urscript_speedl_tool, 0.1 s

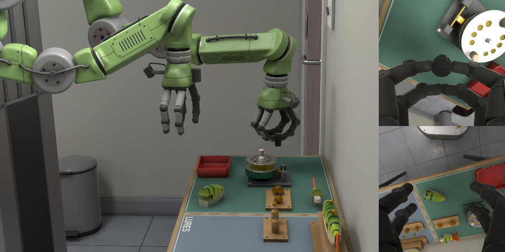R -35 394 1450, 0 100 0, 34 0 94, 85, tips 18 -51 147, 18 51 147, -18 51 147, -18 -51 147. L 208 488 1594, -4 100 6, -89 0 -46, 20, tips 18 18 131, 18 -19 131, -18 -6 127, -18 6 127. Base. Camera 1359, -1 27 96, 100 4 0

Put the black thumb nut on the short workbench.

speedl(in_tool([-0.202, 0.142, 0.094, 0.00, -0.01, -0.60]), a=5) # right
rq_move(82) # right
set_thumb([0.000, 0.000, 0.000]) # right
set_index([0.000, 0.000, 0.000]) # right
set_middle([0.000, 0.000, 0.000]) # right
set_ring([0.000, 0.000, 0.000]) # right
speedl(in_tool([-0.072, -0.147, 0.099, 0.14, 0.00, 1.80]), a=5) # left
rq_move(244) # left
set_thumb([0.000, 0.000, 0.000]) # left
set_index([0.000, 0.000, 0.000]) # left
set_middle([0.000, 0.000, 0.000]) # left
set_ring([0.000, 0.000, 0.000]) # left
set_base([0.000, 0.000, 0.00])
